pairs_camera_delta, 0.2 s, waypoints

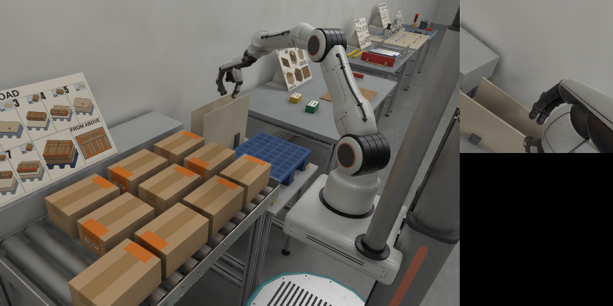R -6 -284 1595, -9 85 52, -83 -35 43, 34, tips 22 39 176, 34 94 178, 9 94 178, -14 57 94, -30 56 85. Base. Camera 816, 9 -86 -51

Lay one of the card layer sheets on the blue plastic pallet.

position x=+3 y=+13 z=+6 rotation rx=-0.1 ry=+0.2 rz=+0.1 grip=+1 thumb thumb_x=+0 thumb_y=+0 thumb_z=+0 index index_x=+0 index_y=+0 index_z=+0 middle middle_x=+0 middle_y=+0 middle_z=+0 ring ring_x=+0 ring_y=+0 ring_z=+0 little little_x=+0 little_y=+0 little_z=+0 | base forward=+0 left=+0 turn_left=+0.0
